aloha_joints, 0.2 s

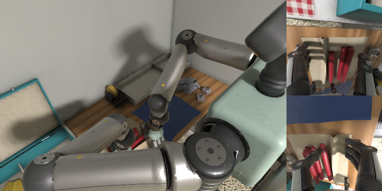R joints 95 -8 -116 105 -69 -15 23, 406 77 27, 25 0 -97, -97 1 -25, 61, tips 0 -42 145, 23 37 146, 0 37 146, -23 37 146. L joints 96 55 -122 131 -60 -33 -22, 440 247 41, 33 0 -94, 94 -1 33, 126, tips 0 76 145, 23 -74 147, 0 -74 147, -23 -74 147. Torso joints 708. Base. Camera -5 495 886, 53 -50 -69, -70 -71 -3
[1.681, 0.964, -2.125, 2.285, -1.044, -0.568, -0.377, 1.00, 0.000, 0.076, 0.145, 0.023, -0.074, 0.147, 0.000, -0.074, 0.147, -0.023, -0.074, 0.147, 1.653, -0.141, -2.017, 1.829, -1.206, -0.270, 0.398, 0.49, 0.000, -0.042, 0.145, 0.023, 0.037, 0.146, 0.000, 0.037, 0.146, -0.023, 0.037, 0.146, 0.708, 0.000, 0.000, 0.000]

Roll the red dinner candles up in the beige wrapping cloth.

[1.677, 0.968, -2.127, 2.287, -1.036, -0.579, -0.384, 1.00, 0.000, 0.076, 0.145, 0.023, -0.073, 0.147, 0.000, -0.074, 0.147, -0.023, -0.074, 0.147, 1.648, -0.136, -2.012, 1.819, -1.203, -0.247, 0.382, 0.34, 0.000, -0.037, 0.145, 0.023, 0.032, 0.146, 0.000, 0.033, 0.146, -0.023, 0.033, 0.146, 0.708, 0.000, 0.000, 0.000]
